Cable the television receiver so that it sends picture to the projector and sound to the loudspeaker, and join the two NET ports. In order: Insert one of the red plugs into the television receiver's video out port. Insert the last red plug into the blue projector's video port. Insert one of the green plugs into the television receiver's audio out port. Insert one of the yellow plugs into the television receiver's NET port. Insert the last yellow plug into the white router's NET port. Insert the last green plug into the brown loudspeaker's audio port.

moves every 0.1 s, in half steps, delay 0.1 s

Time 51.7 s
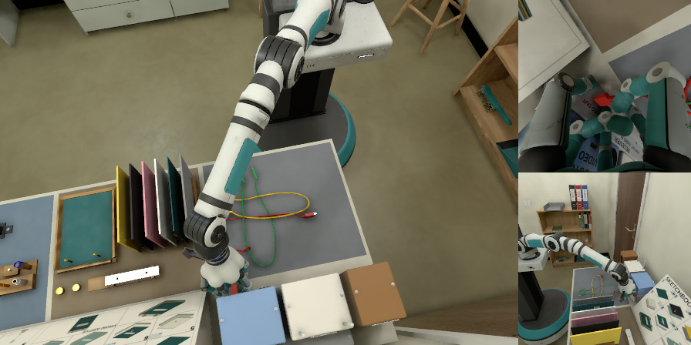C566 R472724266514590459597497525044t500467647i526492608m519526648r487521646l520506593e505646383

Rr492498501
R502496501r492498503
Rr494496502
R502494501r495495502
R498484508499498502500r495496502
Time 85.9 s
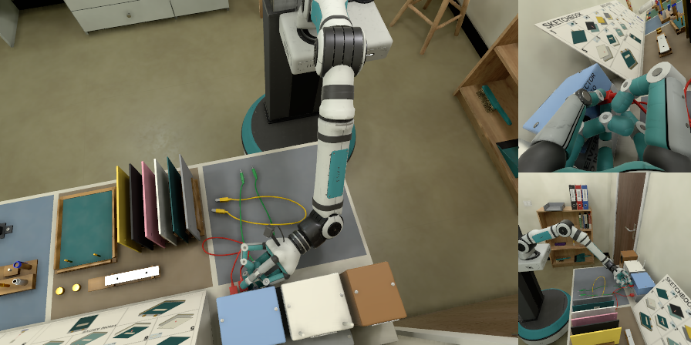C566 R483711268419509441504600509007t500490648i526492608m506511647r494510648l520507594e537636379

R498498501
R498498501
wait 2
Rt500491499m505506500r495506500l501499496
Rt500489500l501499494
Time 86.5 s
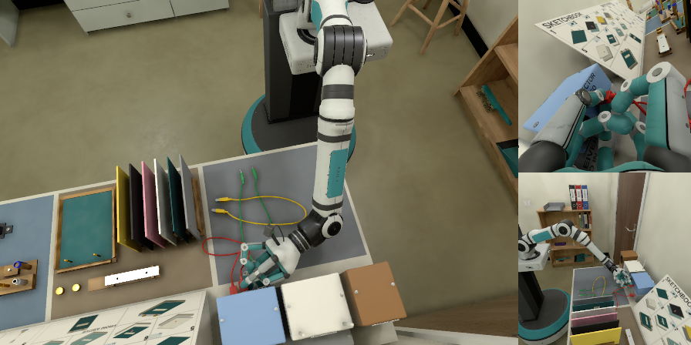C566 R483711268419509441504600509007t500490648i526492608m506511647r494510648l519507595e536635379

Rt500489499m505506500r496506500l501499493
Rt500488499m505506500r495507500l500500498
Rt500488498m505506500r495507500l500500502
Rt500485500m505506499r496505500l500501504
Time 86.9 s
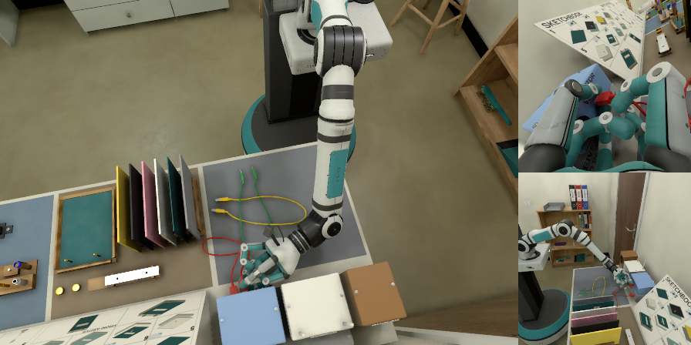C566 R482711268419509442505599509028t500476646i526492608m512518647r488518647l520506589e536635379

Rt500487501m506507500r496503500
Rm506508500r494504500
Rr492504500
Rt500499500r491504501
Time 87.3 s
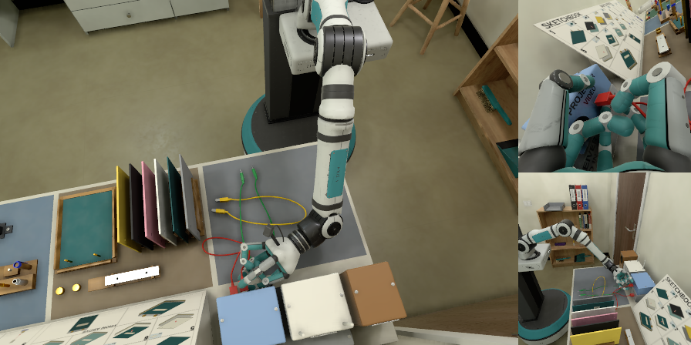C566 R482711268419509442505599509048t500461647i526492608m518526646r486521646l520507593e536635379

Rr490504502
Rr490503504
R504498501r492500503
R522496512r494497502
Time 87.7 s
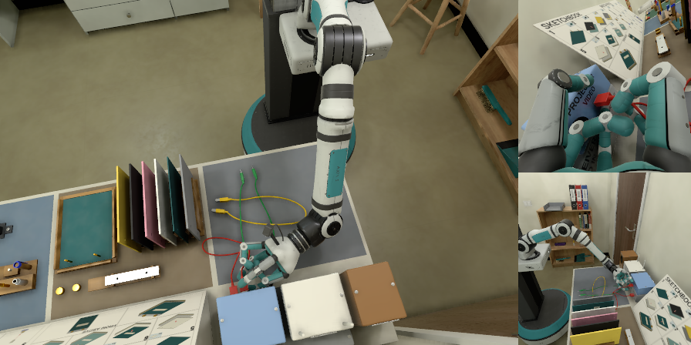C566 R482711268419509442505599509051t500461647i526492608m520528647r484522646l520507593e536635379

R537494525499500496500r495496502
R527488522502498484500r500496501
R508486515507498475500r505499499
R497486512509496469500r505501498
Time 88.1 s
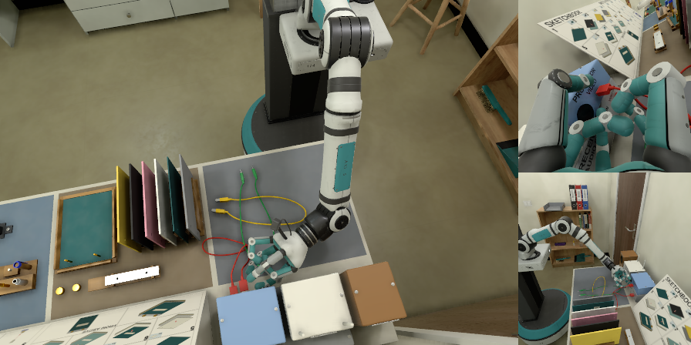C566 R488710272420514441510599510052t500461647i526492608m520528647r479519649l520507593e539630382

R493488509510496465500r504502498
R494486507510496465500
R495486505511496468500
R494486507511496468500
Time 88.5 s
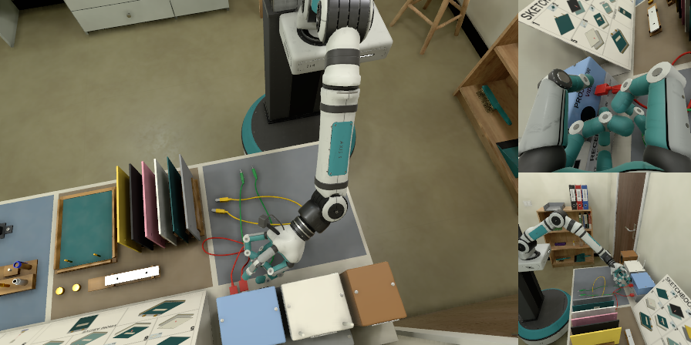C566 R487708273430540441536591519050t500461647i526492608m520528647r485521647l520507593e535617389

R494486507510496465500r500501500
R492486506510496465500
R492488506509496467500
R490492506509496469500
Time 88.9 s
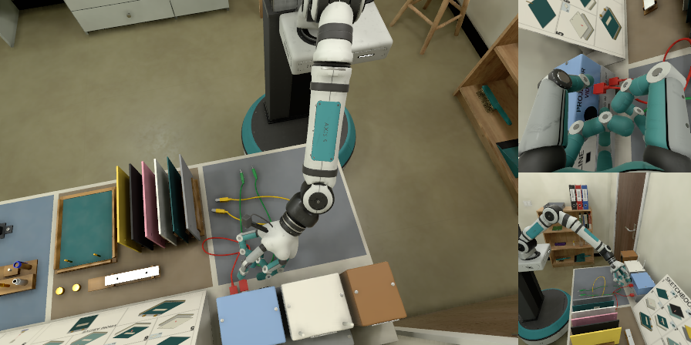C566 R486706274444560443557578527051t500461647i526492608m520528647r485521647l520507593e531611395

R489492503508496471500
R487494503507496473500
R489496501507496475500
R487498501507496475500
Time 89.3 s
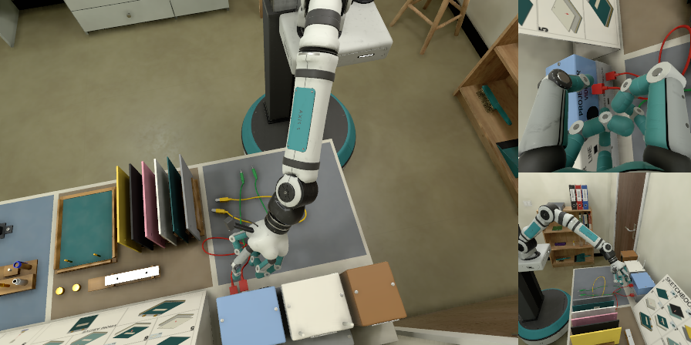C566 R484705275460574445571563533051t500461647i526492608m520528647r485522647l520507593e526610397

R487498503507496473500
R487498503507496473500
R485498500508496471500
R485498500509496467500
